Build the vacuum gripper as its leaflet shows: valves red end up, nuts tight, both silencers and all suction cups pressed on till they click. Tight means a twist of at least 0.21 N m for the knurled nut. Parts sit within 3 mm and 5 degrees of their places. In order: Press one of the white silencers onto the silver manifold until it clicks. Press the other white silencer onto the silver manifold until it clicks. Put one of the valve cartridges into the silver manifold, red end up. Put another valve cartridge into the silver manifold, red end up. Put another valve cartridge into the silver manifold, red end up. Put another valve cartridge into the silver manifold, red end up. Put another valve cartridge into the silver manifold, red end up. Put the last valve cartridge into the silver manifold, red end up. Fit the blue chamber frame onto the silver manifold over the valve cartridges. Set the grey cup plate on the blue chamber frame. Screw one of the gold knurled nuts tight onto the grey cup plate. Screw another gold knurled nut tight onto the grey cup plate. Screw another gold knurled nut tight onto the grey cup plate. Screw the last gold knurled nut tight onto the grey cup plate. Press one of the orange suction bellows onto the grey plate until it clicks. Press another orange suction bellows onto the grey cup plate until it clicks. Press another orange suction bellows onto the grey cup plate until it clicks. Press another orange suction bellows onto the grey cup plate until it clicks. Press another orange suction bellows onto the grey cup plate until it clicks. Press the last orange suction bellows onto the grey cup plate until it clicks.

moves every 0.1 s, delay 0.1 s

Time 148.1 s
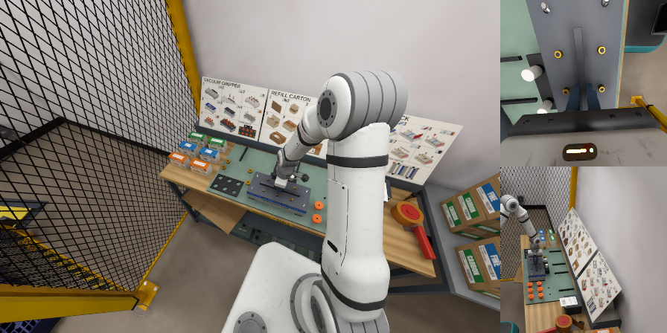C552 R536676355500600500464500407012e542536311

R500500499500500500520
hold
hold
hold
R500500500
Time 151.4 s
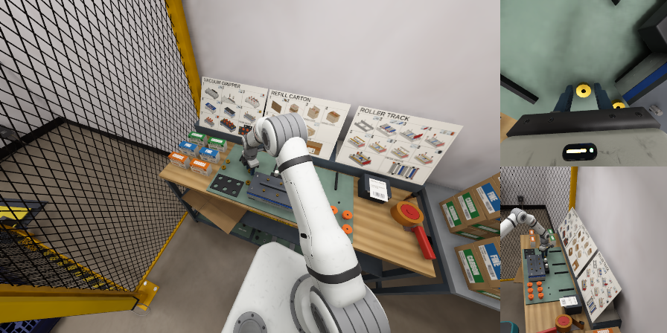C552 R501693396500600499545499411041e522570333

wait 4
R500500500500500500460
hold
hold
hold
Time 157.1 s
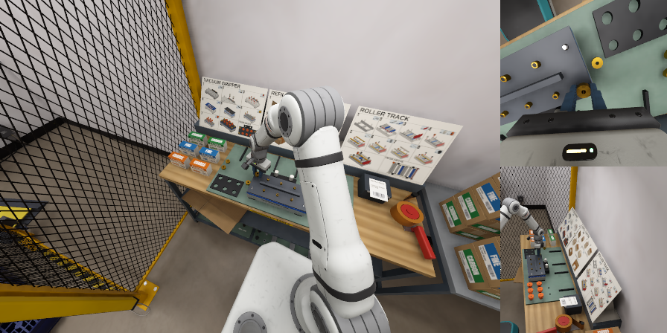C552 R511675376501600500427501569025e528546319

R499503500500556500500
R499503500500556500500
R499502500500556500500
R499502500500556500500
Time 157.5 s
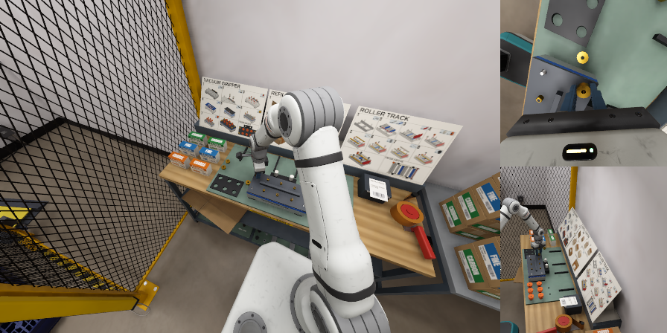C552 R510675377501600500497500600025e528547319

R500503500500557500500
R500503500500557500500
R500503500500553500500
R500502500500534500500
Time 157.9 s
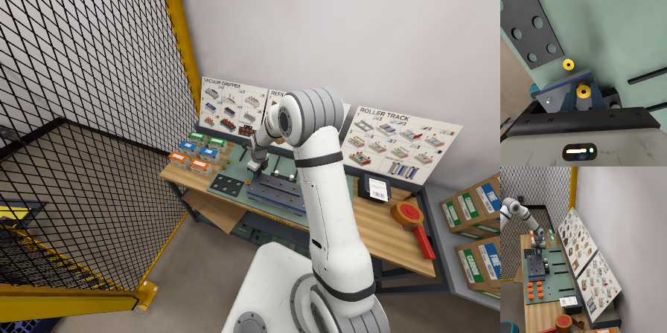C552 R511675377501600500562500579025e528547319

R500502500500514500500
hold
hold
R500503500500500500514
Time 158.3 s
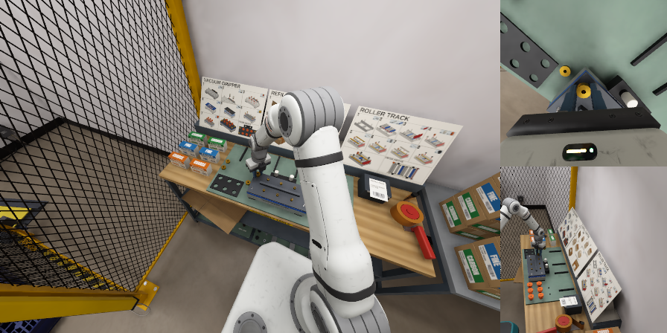C552 R511675377501600500587500549025e528547319

R500503500500500500510
hold
hold
R500499500500496500500
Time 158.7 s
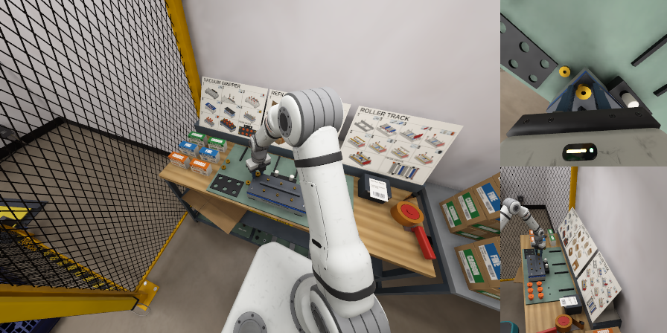C552 R511676376501600499587500549035e528547319

R500498500500477500500
R500499500500456500500
R500499500500444501500
R500499499500441501500
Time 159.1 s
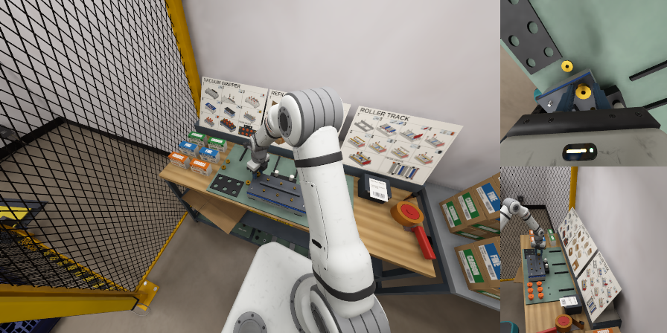C552 R511675376501600499561500579035e528547319

R500499500500441500500
R500499500500441500500
R500499500500441500500
R500499500500441501500
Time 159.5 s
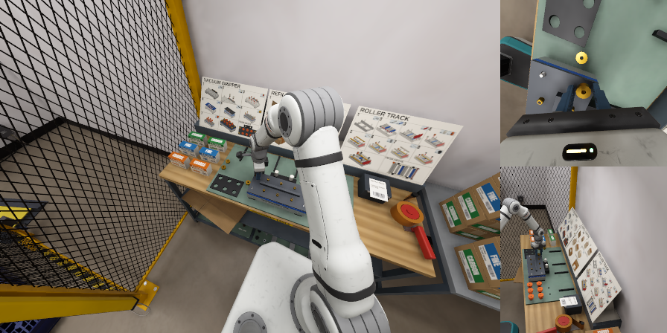C552 R511675376501600499482501598035e528547319

R500499499500441500500
R500499500500441500500
R500500500500441500500
R500500500500441501500
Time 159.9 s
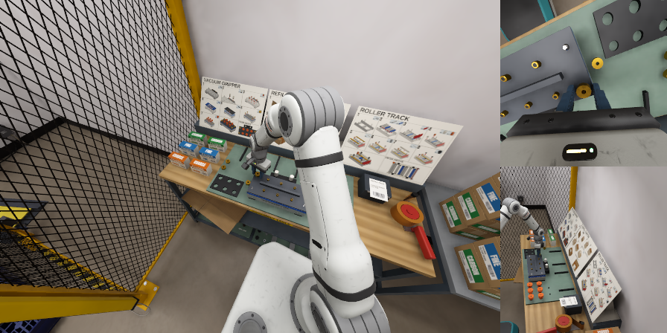C552 R511675376501600500415501552035e528546319

R500500500500441500500
R500500500500441500500
R500500500500441500500
R500500500500441500500
